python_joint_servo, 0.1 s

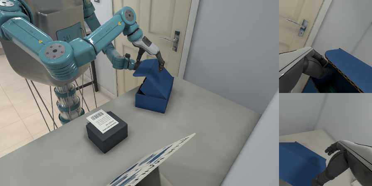R joints 76 24 -64 100 46 -90 75, 542 -57 221, -5 22 -97, 99 -10 -7, 91, tips 15 -6 124, 21 99 125, 4 100 125. L joints 23 17 -52 98 -52 -71 154, 553 120 100, 89 -33 -31, -38 -92 -10, 0, tips 18 -42 124, 21 -55 126, 4 -53 124. Torso joints 361. Base. Camera 678 -734 555, -20 79 -58, 96 27 3
right.servo_j([1.322, 0.420, -1.120, 1.741, 0.802, -1.563, 1.301])
right.gripper.move(0.091)
right.move_thumb(0.015, -0.006, 0.124)
right.move_index(0.021, 0.099, 0.125)
right.move_middle(0.004, 0.100, 0.125)
left.servo_j([0.395, 0.298, -0.916, 1.715, -0.914, -1.243, 2.696])
left.gripper.move(0.000)
left.move_thumb(0.018, -0.042, 0.124)
left.move_index(0.021, -0.055, 0.126)
left.move_middle(0.004, -0.053, 0.124)
torso.move(0.361)
base.move(0.000, 0.000, 0.000)

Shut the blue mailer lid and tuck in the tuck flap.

right.servo_j([1.407, 0.235, -1.172, 1.479, 0.890, -1.605, 1.106])
right.move_index(0.021, 0.100, 0.125)
left.servo_j([0.394, 0.305, -0.918, 1.715, -0.910, -1.231, 2.699])
left.move_thumb(0.008, -0.070, 0.109)
left.move_index(0.019, -0.031, 0.114)
left.move_middle(0.005, -0.046, 0.120)
